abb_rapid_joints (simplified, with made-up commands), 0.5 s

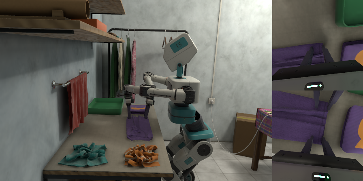R joints 98 40 -105 140 -104 81 99, 320 -134 740, 19 -1 -98, 4 -100 1, 38. L joints 91 -16 -98 50 -80 86 68, 464 -130 737, -7 0 -100, 4 -100 0, 38. Torso joints 198. Base. Camera 407 1674 1349, 0 -98 -20, -100 -1 3
T_ROB_R: MoveAbsJ [98.5,40.0,-105.5,139.7,-104.3,80.9,98.6], v10, fine, tool0;
T_ROB_R: g_MoveTo 38.4;
T_ROB_L: MoveAbsJ [90.9,-16.3,-98.3,49.9,-80.1,85.6,68.0], v10, fine, tool0;
T_ROB_L: g_MoveTo 38.2;
Set_torso [198.4];
Set_base [0.0,0.0,0.0];

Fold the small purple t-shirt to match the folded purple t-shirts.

T_ROB_R: MoveAbsJ [97.6,38.4,-105.5,139.2,-105.3,80.7,100.0], v20, fine, tool0;
T_ROB_R: g_MoveTo 18.3;
T_ROB_L: MoveAbsJ [90.9,-14.4,-98.5,52.8,-80.3,85.1,68.8], v30, fine, tool0;
T_ROB_L: g_MoveTo 28.2;
